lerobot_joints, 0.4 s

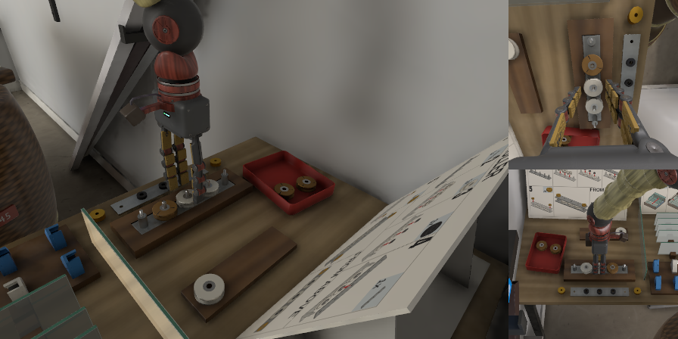R joints -22 14 41 97 0 28 -48, 494 184 59, 0 0 -100, -94 34 0, 53. Torso joints 262. Camera 790 -201 418, -32 76 -56, 91 42 5
{"j1.pos": -21.6, "j2.pos": 14.1, "j3.pos": 40.9, "j4.pos": 96.8, "j5.pos": 0.1, "j6.pos": 28.0, "j7.pos": -48.4, "grip.pos": 40, "t1.pos": 261.6}

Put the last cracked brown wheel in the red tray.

{"j1.pos": -17.5, "j2.pos": 9.2, "j3.pos": 41.2, "j4.pos": 101.4, "j5.pos": 0.0, "j6.pos": 28.3, "j7.pos": -52.4, "grip.pos": 43, "t1.pos": 261.7}
